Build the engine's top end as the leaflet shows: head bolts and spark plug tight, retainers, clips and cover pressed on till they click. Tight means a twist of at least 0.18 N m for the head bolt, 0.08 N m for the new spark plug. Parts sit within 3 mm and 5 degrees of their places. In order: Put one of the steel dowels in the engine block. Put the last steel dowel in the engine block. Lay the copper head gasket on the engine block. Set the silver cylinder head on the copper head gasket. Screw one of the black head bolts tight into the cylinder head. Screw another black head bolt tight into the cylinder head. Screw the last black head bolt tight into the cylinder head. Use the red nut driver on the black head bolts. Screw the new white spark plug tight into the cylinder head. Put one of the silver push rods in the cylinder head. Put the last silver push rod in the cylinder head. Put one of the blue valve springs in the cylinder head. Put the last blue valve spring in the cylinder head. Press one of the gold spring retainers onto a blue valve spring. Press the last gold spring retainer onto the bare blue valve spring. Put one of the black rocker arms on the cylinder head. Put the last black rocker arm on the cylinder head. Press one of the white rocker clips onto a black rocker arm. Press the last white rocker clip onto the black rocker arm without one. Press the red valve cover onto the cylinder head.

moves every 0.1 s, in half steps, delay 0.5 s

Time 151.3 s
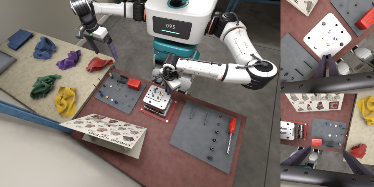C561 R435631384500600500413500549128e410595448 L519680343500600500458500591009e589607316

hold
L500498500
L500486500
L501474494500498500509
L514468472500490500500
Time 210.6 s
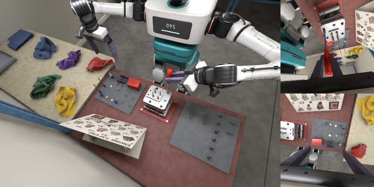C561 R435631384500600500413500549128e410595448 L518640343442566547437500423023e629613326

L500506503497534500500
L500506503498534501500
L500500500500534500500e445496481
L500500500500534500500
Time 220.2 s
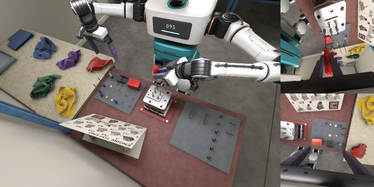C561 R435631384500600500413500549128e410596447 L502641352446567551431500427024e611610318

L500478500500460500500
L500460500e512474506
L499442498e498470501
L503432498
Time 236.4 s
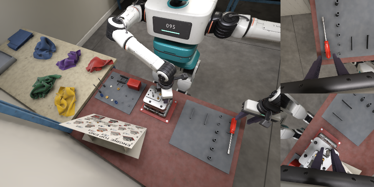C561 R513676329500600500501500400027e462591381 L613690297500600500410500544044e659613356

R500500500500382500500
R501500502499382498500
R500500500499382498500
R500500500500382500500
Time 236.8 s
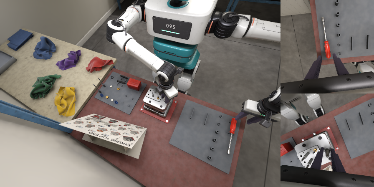C561 R513676329500600500566500425027e460595380 L613690297500600500410500544044e659613356

R500500500500384500500
R500500500500384500500
R500500500500382500500
R502500499500382500500
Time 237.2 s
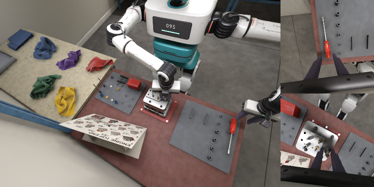C561 R513676329500600500600500505027e459599380 L613690297500600500410500544044e659613356

R500500500500382500500
R500500500502382499500
R499500498500382500500
R500500500500382500500
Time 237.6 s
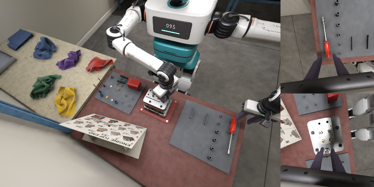C561 R513676329500600500559500581027e458602380 L613690297500600500410500544044e659613356

R501500502500388500500e500500500
R500500500500416500500
R500500500500448500472
R500500500500476500500
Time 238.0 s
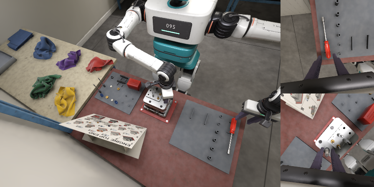C561 R513676329500600500473500596027e458604379 L613690297500600500410500544044e659613356

hold
hold
hold
hold
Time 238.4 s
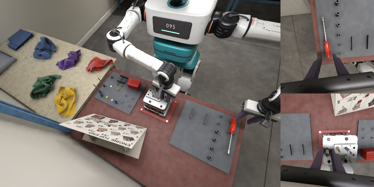C561 R513676329500600500416500555027e458605379 L613690297500600500410500544044e659613356

hold
hold
R500500500500550500500
R500500500500600500500
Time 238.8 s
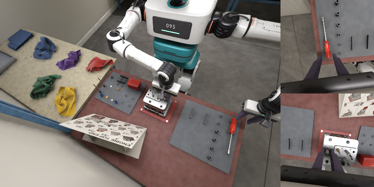C561 R513676329500600500413500549020e458605379 L613690297500600500410500544044e659613356

R500500500500616500500
R498500501500616500500
R498500501500618500500
R498500501500618500500
R498500501500618500500
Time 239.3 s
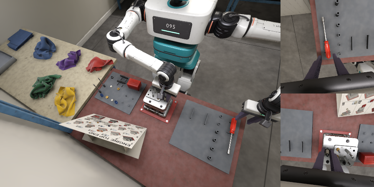C561 R513676329500600500429500570019e458604379 L613690297500600500410500544044e659613356

R498500501500618500500
R498500504501618502500
R498500504501618502500e504484502
R498500504500618500500
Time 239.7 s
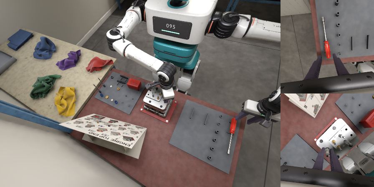C561 R514676329500600500510500600019e458603380 L613690297500600500410500544044e659613356

R498500504501616502500
R501500504501616502500
R501500504500618500500
R501500504502618499500e507478502
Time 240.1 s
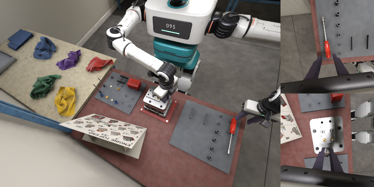C561 R513676329500600500584500554019e459600380 L613690297500600500410500544044e659613356

R501500504503618500500
R501500504503618500500
R502500503500612500500
R502500503500584500500
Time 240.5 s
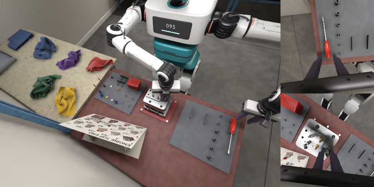C561 R513676329500600499595500468019e459597380 L613690297500600500410500544044e659613356

R502500503502552499515
R502500503502524499508
hold
hold
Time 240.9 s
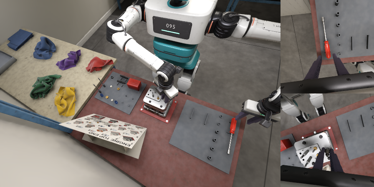C561 R513676329500600500534500406019e461592381 L613690297500600500410500544044e659613356

hold
hold
R499500498500492500500
R499500498500450500500
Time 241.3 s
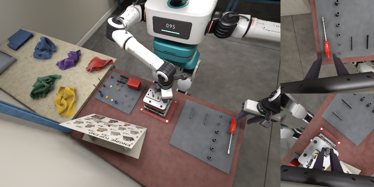C561 R513676329500600500500500400019e462591381 L613690297500600500410500544044e659613356

R500500500500406500500
R500500500500386500500
R500500500500382500500
R500500500500382500500
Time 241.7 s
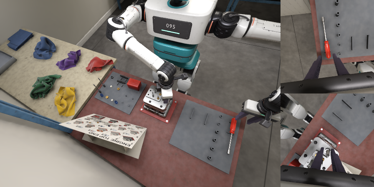C561 R513676329500600500501500400027e462591381 L613690297500600500410500544044e659613356

R500500500500382500500
R502500499499382498500
R500500500499382498500
R500502500500382500500
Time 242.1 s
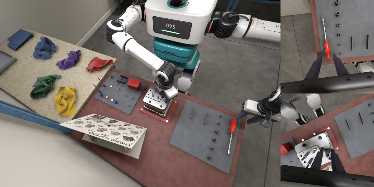C561 R513676329500600500566500425027e460595380 L613690297500600500410500544044e659613356

R500500500500384500500
R500500500500384500500
R500500500500382500500
R500500500500382500500
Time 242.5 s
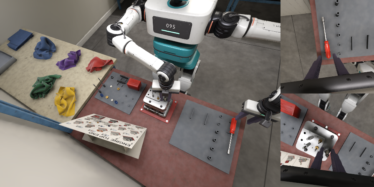C561 R513676329500600500600500505027e459599380 L613690297500600500410500544044e659613356

R500500500500382500500
R500500500500382500500
R500500500500382500500
R500500500502382499500
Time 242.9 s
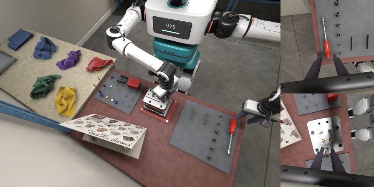C561 R513676329500600500559500581027e458602380 L613690297500600500410500544044e659613356

R500500500500388500500
R500500500500416500500
R500500500500448500472
R500500500500476500500
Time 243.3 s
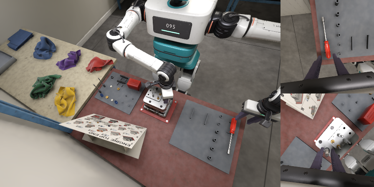C561 R513676329500600500473500596027e458605380 L613690297500600500410500544044e659613356

hold
hold
hold
hold
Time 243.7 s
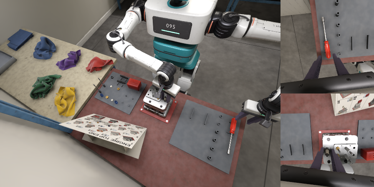C561 R513676329500600500416500555027e457606379 L613690297500600500410500544044e659613356

hold
hold
R500500500500550500500e504488499
R500502500501600502500
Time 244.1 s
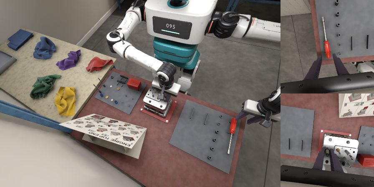C561 R513676329500600500413500549020e457606379 L613690297500600500410500544044e659613356

R500502500501616502500
R498502501500616500500
R498502501500618500500
R498502501501618502500
R498502501501618502500
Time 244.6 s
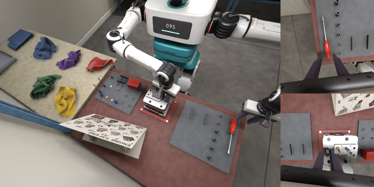C561 R513676329500600500437500578019e458604379 L613690297500600500410500544044e659613356

R498502501500618500500
R498502504501618502500
R498502504503618500500
R498502504500616500500
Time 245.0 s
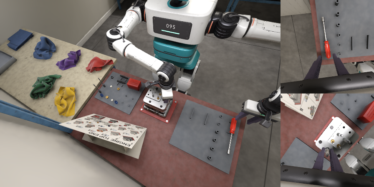C561 R514676329500600500521500598019e458602380 L613690297500600500410500544044e659613356

R498502504501616502500
R501502504503618500500
R501502504503618500500e507480502
R501502504502618499500
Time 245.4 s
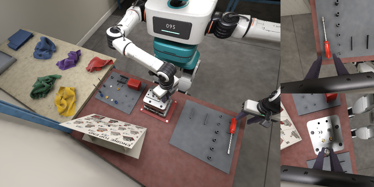C561 R513676329500600500590500544019e459600380 L613690297500600500410500544044e659613356

R501502504502618499500
R501502504503618500500
R502502503503612500500
R502502503500584500500
